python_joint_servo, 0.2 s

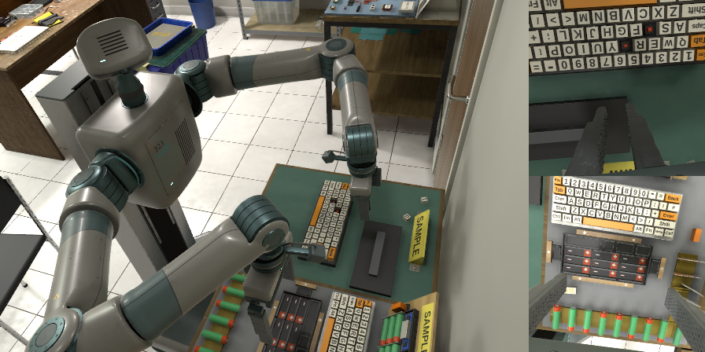R joints 108 55 -88 107 -75 102 52, 551 -324 216, 0 0 -100, 4 -100 0, 128. L joints 96 23 -96 95 90 -87 -101, 638 76 70, 8 4 -100, -12 99 3, 24. Torso joints 597. Base. Camera 768 -665 972, -35 62 -70, 92 38 -13
right.servo_j([1.882, 0.957, -1.536, 1.876, -1.311, 1.788, 0.911])
right.gripper.move(0.128)
left.servo_j([1.671, 0.399, -1.668, 1.656, 1.567, -1.512, -1.768])
left.gripper.move(0.024)
torso.move(0.597)
base.move(0.000, 0.000, 0.000)

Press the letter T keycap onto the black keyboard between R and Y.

right.servo_j([1.873, 0.961, -1.539, 1.882, -1.318, 1.779, 0.912])
left.servo_j([1.672, 0.451, -1.701, 1.590, 1.475, -1.476, -1.797])
torso.move(0.602)
